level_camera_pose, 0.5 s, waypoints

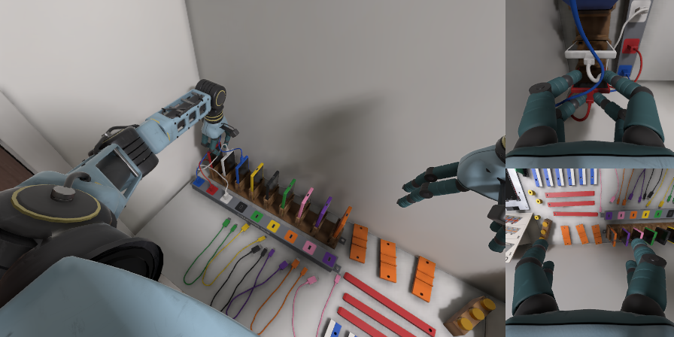R 319 346 188, 0 100 0, -82 0 57, 112, tips 19 -66 131, 19 66 131, -19 66 131, -19 -66 131. L -124 607 596, -3 100 7, -57 4 -82, 27, tips 19 24 131, 19 -19 131, -19 -11 129, -19 12 130. Base. Camera 773, 0 78 63, 100 0 0
R580586297500600500418500557112t500500500i500500500m500500500r500500500 L469652399497600507443504418027t500500500i500500500m500500500r500500500 B500500500

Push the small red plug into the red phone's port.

R580587297 L469653399496600504443501418027m500511495r500488494
